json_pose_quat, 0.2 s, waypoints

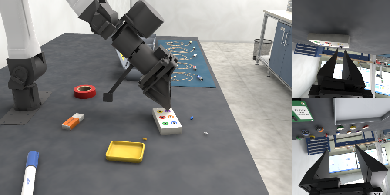R 290 -328 126, 79 17 -59, -22 98 0, 75. L 424 255 36, 73 -11 -67, 15 99 0, 18. Camera 378 -357 327, -1 91 -41, 100 1 2
{"right": {"position": [0.290, -0.328, 0.126], "rotation": [0.451, -0.097, 0.886, 0.049], "gripper": 0.075}, "left": {"position": [0.424, 0.255, 0.036], "rotation": [0.404, 0.070, 0.912, -0.030], "gripper": 0.018}}

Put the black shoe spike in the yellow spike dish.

{"left": {"position": [0.424, 0.255, 0.033], "rotation": [0.403, 0.069, 0.912, -0.031]}}
